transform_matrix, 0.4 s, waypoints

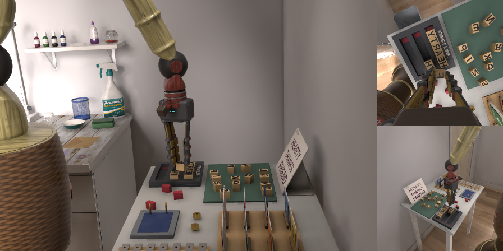R 524 -25 87, 1 -1 -100, 74 -67 1, 26. Base. Camera 178 -1300 550, 27 92 -27, 95 -30 -6
matrix: 0.670 0.742 0.011 0.524 0.742 -0.670 -0.009 -0.025 0.000 0.014 -1.000 0.087; gripper: 0.026
base: 0.000 0.000 0.000

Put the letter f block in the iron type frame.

matrix: 0.403 0.915 0.003 0.467 0.915 -0.403 0.001 0.016 0.002 0.002 -1.000 0.072; gripper: 0.024
base: 0.001 0.001 0.000
